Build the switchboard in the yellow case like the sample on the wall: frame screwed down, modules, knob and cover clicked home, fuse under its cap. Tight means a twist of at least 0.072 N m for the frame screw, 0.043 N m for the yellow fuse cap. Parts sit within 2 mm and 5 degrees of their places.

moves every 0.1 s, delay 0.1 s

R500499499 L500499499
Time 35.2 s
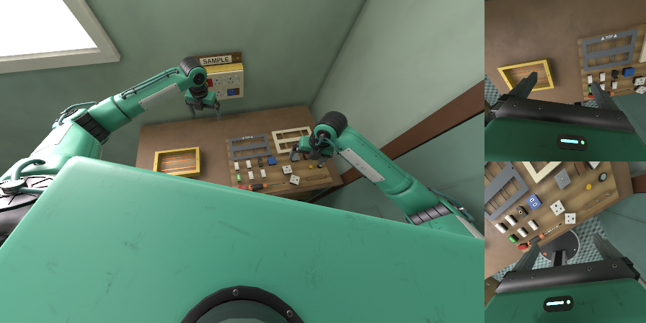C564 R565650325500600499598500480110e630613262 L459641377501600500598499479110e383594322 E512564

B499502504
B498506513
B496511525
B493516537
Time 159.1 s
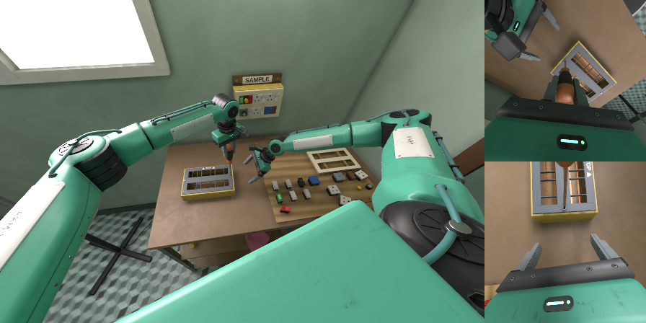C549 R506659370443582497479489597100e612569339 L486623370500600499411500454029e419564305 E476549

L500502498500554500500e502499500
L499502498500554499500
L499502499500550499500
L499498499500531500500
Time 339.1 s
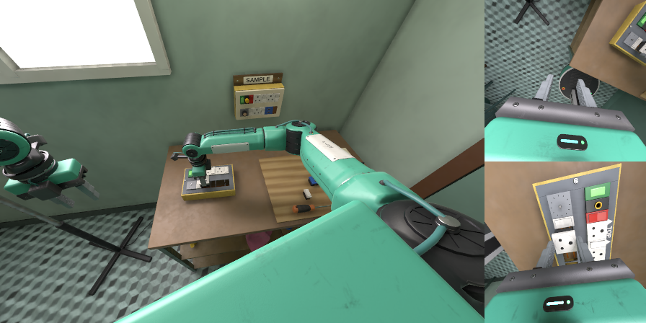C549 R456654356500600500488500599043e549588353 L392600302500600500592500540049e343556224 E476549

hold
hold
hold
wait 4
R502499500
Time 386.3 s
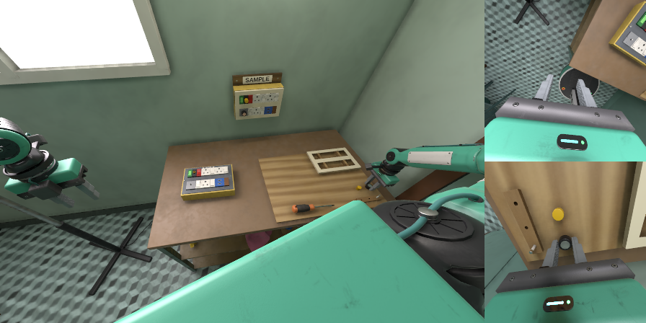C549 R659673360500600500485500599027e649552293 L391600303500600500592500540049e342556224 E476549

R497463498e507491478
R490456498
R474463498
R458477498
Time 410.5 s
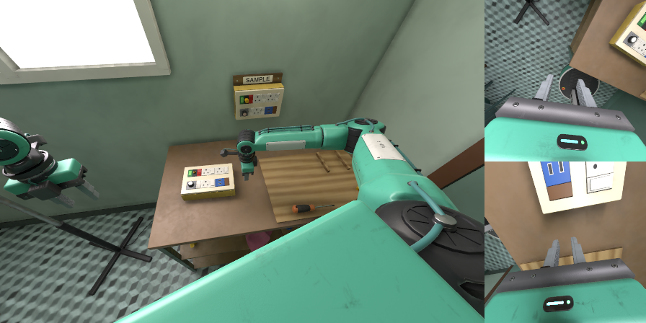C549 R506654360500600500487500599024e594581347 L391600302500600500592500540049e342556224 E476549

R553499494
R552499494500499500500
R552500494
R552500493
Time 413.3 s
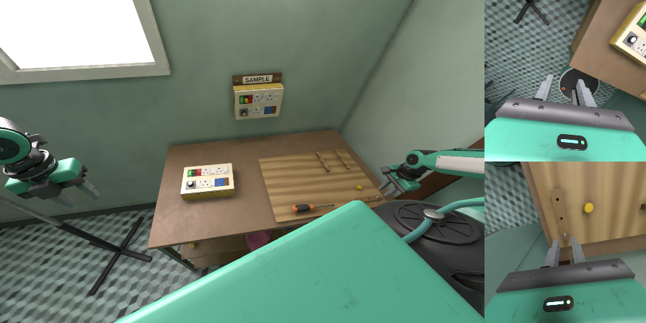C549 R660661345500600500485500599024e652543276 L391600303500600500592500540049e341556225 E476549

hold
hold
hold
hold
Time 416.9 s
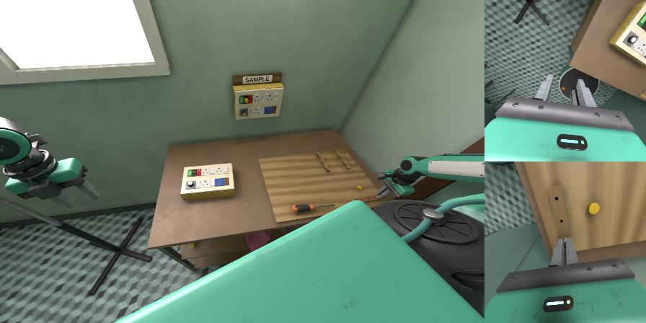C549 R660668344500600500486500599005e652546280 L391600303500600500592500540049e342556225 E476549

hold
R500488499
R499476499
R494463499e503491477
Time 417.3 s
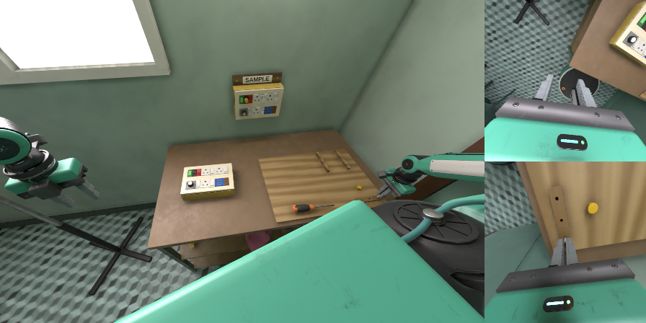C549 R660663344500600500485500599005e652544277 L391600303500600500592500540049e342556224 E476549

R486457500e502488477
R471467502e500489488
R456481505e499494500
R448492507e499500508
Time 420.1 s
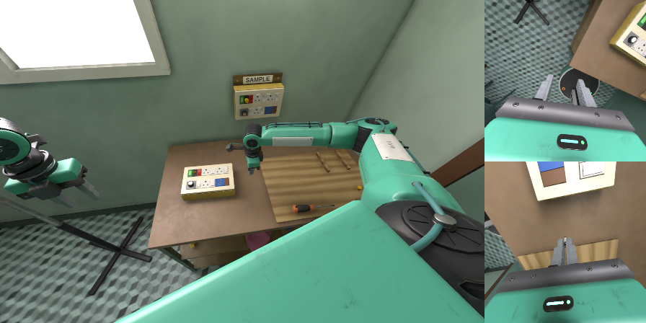C549 R504649364500600500488500599005e594581348 L391600303500600500592500540049e342556224 E476549

R447499506e447508517
R447498506
R447498506
R447499506
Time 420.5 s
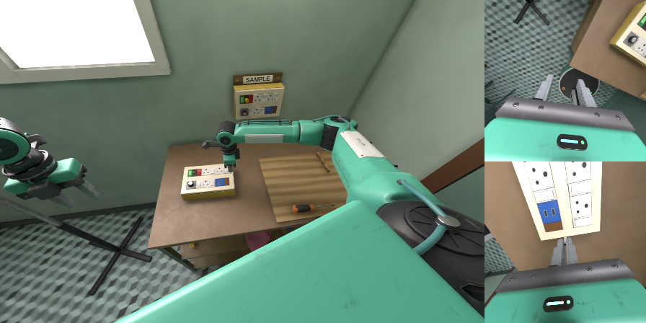C549 R480649367500600500488500599005e571584354 L391600302500600500592500540049e342556224 E476549

R447499506
R447499506
R448499506
R449500506e444496496
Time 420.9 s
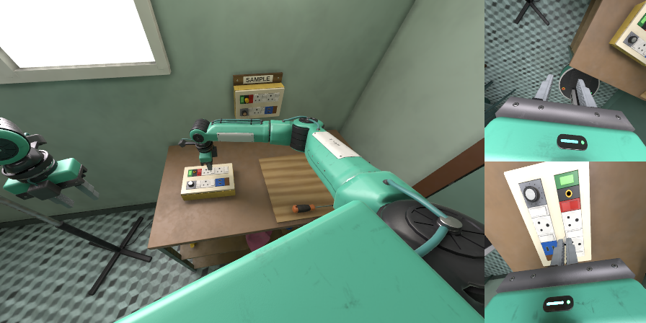C549 R456649370500600500488501599005e547585354 L392600302500600500592500540049e343556224 E476549

R454501506e448496493
R467505504
R481508502
R494505501
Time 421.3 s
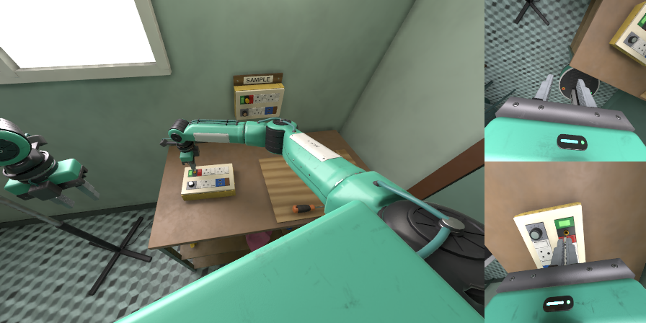C549 R441651372500600500487500599005e532585352 L392601302500600500592500540049e343556224 E476549

R500501501
hold
hold
hold
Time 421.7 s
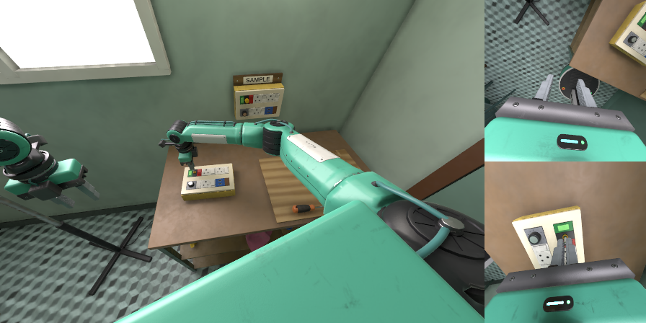C549 R439652373500600500488500599005e530585351 L392600302500600500592500540049e343556224 E476549

hold
R503499499
hold
hold
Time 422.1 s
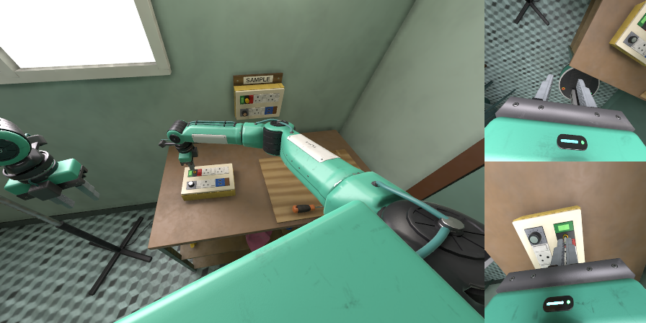C549 R440652372500600500487500599005e530585351 L392600302500600500592500540049e343556224 E476549

R502500500
hold
R502499499
hold
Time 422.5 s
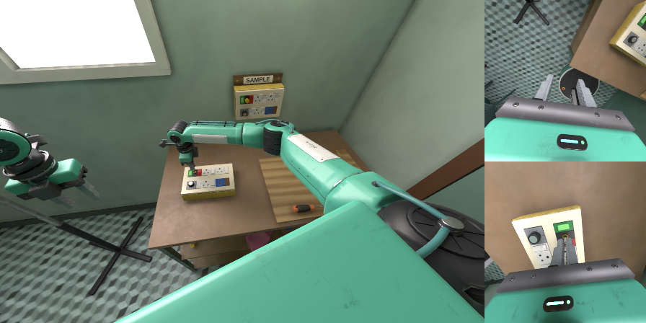C549 R440652373500600500487500599005e530586351 L392600302500600500592500540049e343556224 E476549

hold
hold
R501499500
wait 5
R501500499500501500500
R501502499
R501503499
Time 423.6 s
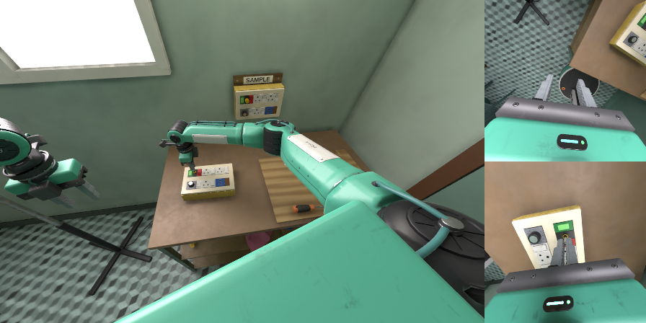C549 R440653372500600500488500599005e530586351 L392600302500600500592500540049e343556224 E476549

R501503499
R501503500
R501503500
R502502499500500500500
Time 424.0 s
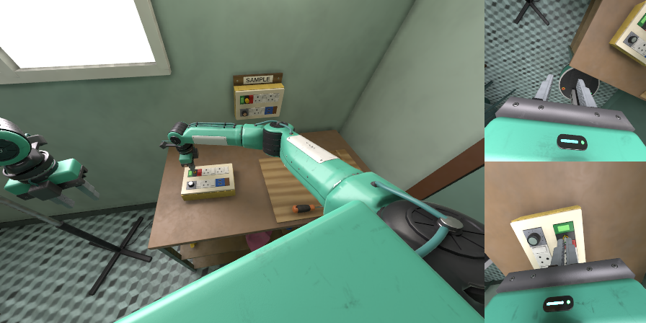C549 R440654373500600500488500599005e530586351 L392600302500600500592500540049e343556224 E476549

hold
hold
hold
R501497500
R501494500
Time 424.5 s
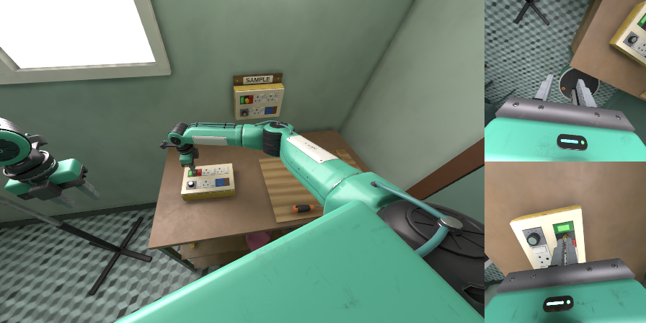C549 R440654373500600500488500599005e530587351 L392600302500600500592500540049e343556224 E476549

hold
R501499499
R501502499
R501503499
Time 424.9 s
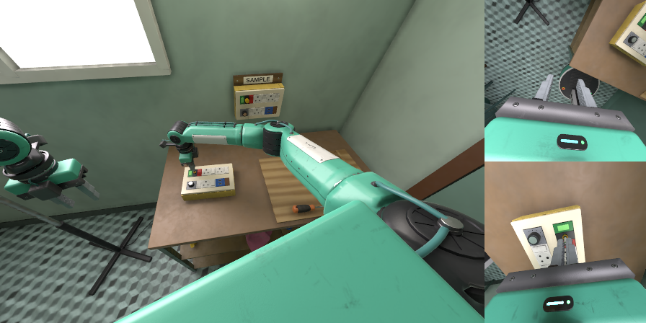C549 R440653373500600500488500599005e530586351 L392600302500600500592500540049e343556224 E476549

R501503499
R501503499
hold
hold
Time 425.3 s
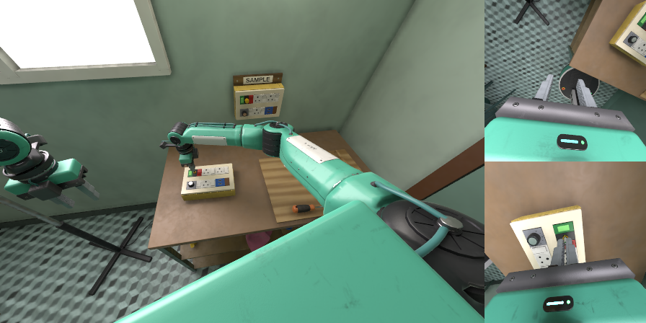C549 R439654373500600500488500599005e529587351 L392600302500600500592500540049e342556224 E476549

R501500500
R501496499
hold
R502497500
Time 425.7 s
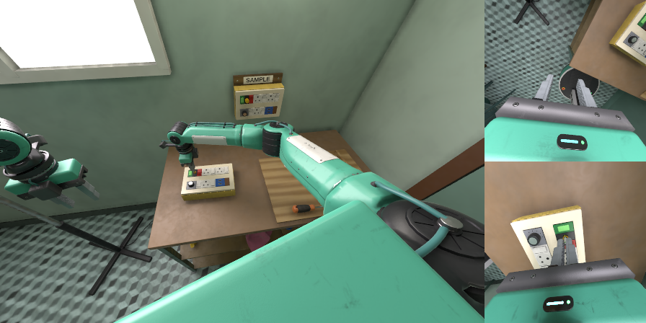C549 R440654372500600500488500599005e530586350 L392600302500600500592500540049e343556224 E476549

R503500499
R502502499
R501503499
R501503500
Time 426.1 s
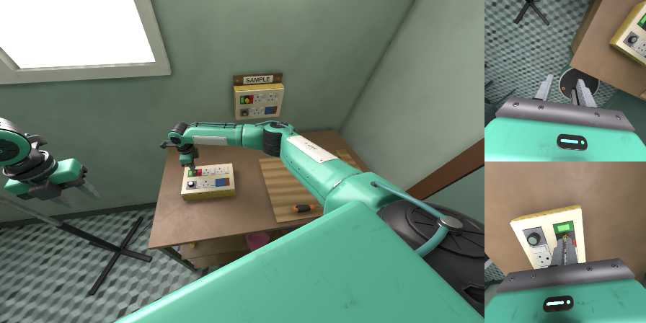C549 R440654373500600500488500599005e530587351 L392600302500600500592500540049e343556224 E476549

hold
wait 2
R501498499
R501495499
hold
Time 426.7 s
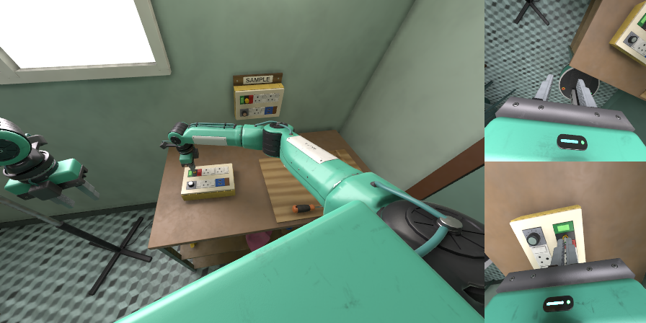C549 R440654372500600500488500599005e530587351 L392600302500600500592500540049e343556224 E476549

R501498499
R501501499
R501503500
R501503500
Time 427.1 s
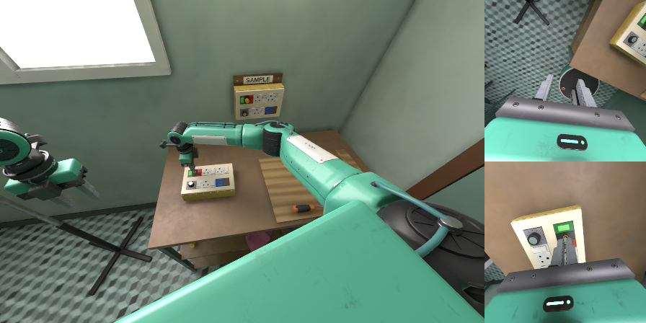C549 R440654373500600500488500599005e530587350 L392600302500600500592500540049e343556224 E476549

R501503499
hold
hold
R502500499
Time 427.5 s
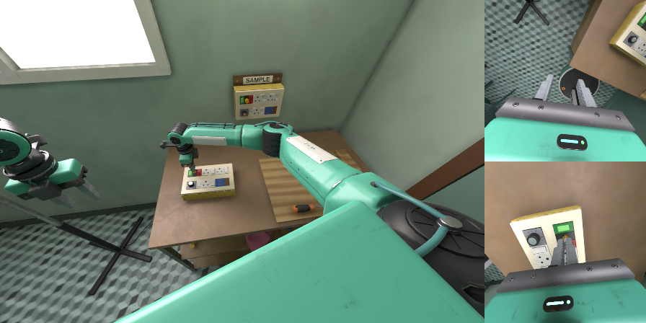C549 R439654373500600500488500599005e529587351 L391600303500600500592500540049e342556224 E476549

R502496499
R502495499
R503497499
R503500499
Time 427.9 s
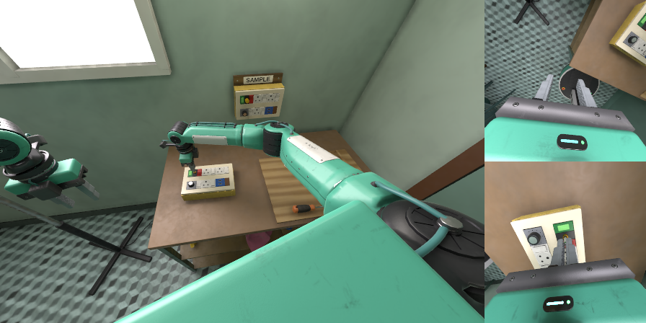C549 R440653372500600500488500599005e530587351 L392600302500600500592500540049e343556224 E476549

R502503500
R501504500
R501504500
R502503499
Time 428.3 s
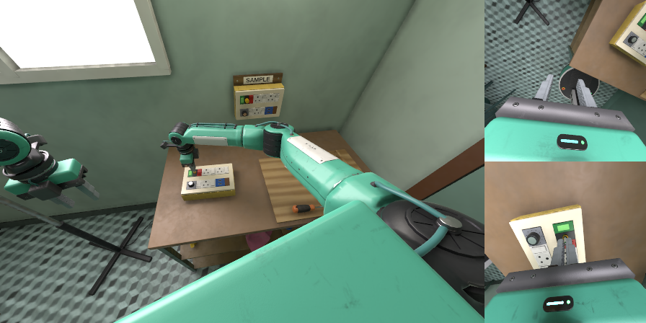C549 R440655373500600500488500599005e530588350 L392600302500600500592500540049e343556224 E476549

hold
hold
R502503499
R502508499
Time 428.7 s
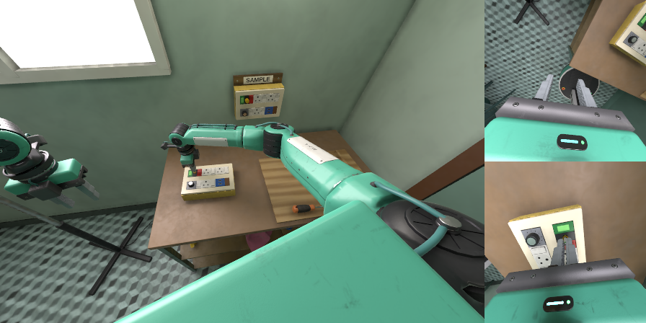C549 R440656373500600500488500599005e530588350 L392600302500600500592500540049e343556224 E476549

R501510500
R501508500500500500513e496502498
R501504499e496499500
hold
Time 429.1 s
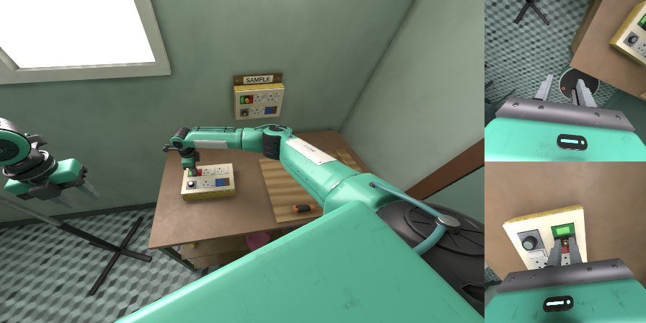C549 R440660373500600500488500599018e530589350 L392600302500600500592500540049e343556224 E476549

hold
R502498499
R506491499
R512484499500500500518
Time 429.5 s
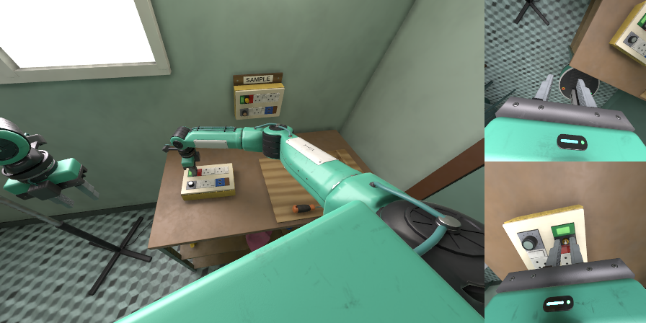C549 R441658372500600500488500599018e531588350 L392600302500600500592500540049e343556224 E476549

R527484498
R542489497
R551494496
R553498495
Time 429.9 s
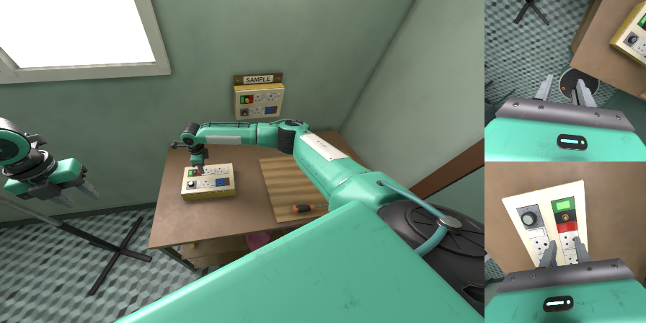C549 R457653371500600501488499599036e548587354 L392600302500600500592500540049e343556224 E476549

R554500495e550498501
R553500496e549495499
R554500496499499500500
R553500495
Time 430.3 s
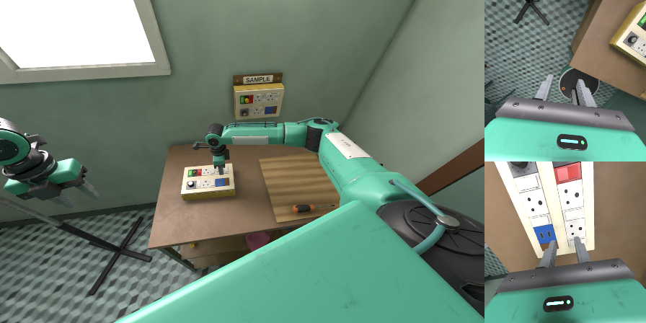C549 R477653370500600500488500599036e566586354 L391600302500600500592500540049e342556224 E476549

R553499495
R552500495
R552500496
R553500496e544489484
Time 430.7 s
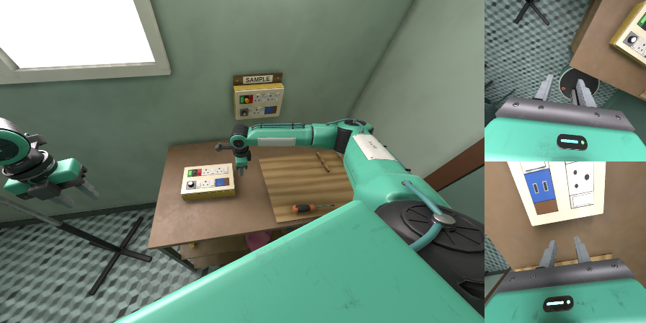C549 R500653368500600500487500599036e588584349 L391600302500600500592500540049e342556224 E476549

R552500495e543487482
R552499495
R552499495
R552499496
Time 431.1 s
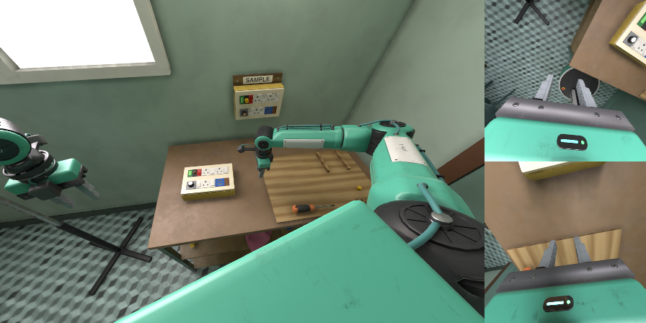C549 R527654366500600500487500599036e613577338 L391600302500600500592500540049e342556224 E476549

R552500495
R552500495500499499500
R552499495
R552499495500500500500
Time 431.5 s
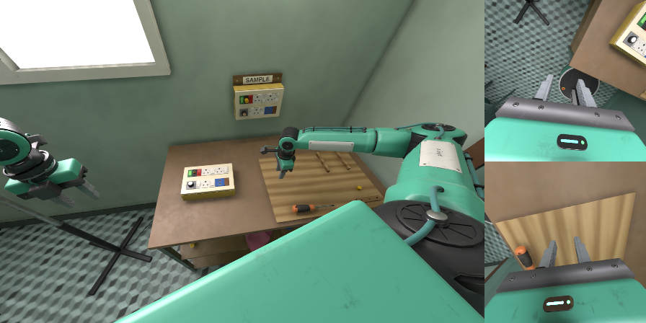C549 R550654364500600500486500599036e629571325 L391600303500600500592500540049e342556224 E476549

R552499496
R552500495
R552500495
R551499495
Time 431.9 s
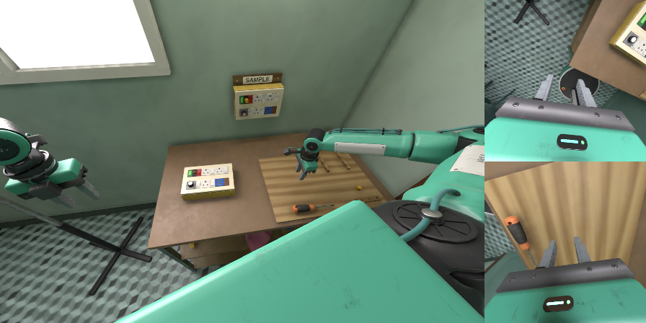C549 R570654363500600500487500599036e638564314 L391600303500600500592500540049e342556224 E476549

R551499495
R552499495
R551499495500499500500
R551499495e510488477
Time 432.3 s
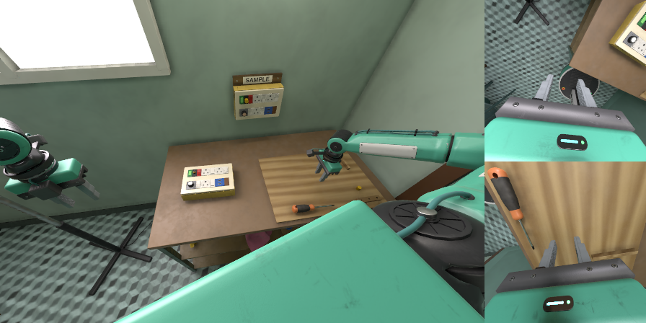C549 R593654361500600500486500599036e646555301 L391600303500600500592500540049e342556224 E476549

R552499495
R551498496
R552499495
R551499495
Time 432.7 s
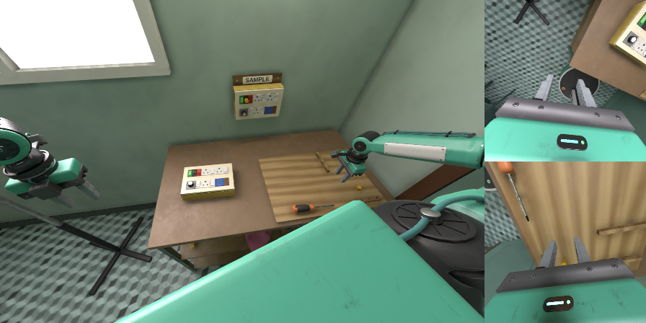C549 R619654360500600500486500599036e650548288 L391600303500600500592500540049e342556224 E476549

R551500495
R550502495
R543512495
R533523497
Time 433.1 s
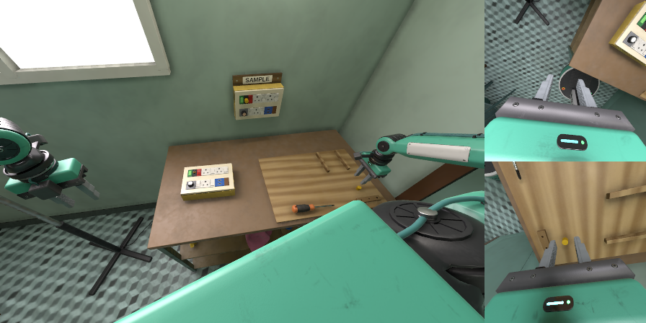C549 R641656358500600500486500599036e651545285 L391600303500600500592500540049e342556225 E476549

R518524498
R507519498
R501510499
hold
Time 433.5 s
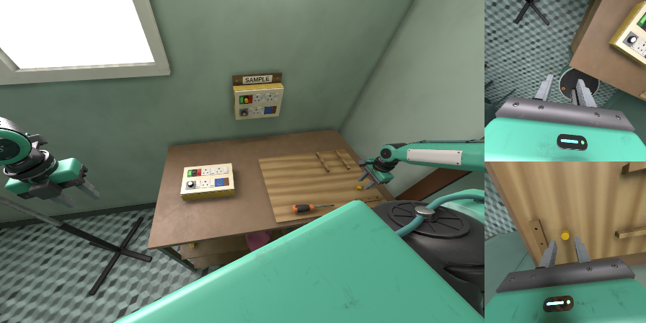C549 R646665357500600499486500599036e650547288 L391600303500600500592500540049e342556224 E476549

hold
hold
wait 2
R498498499
hold
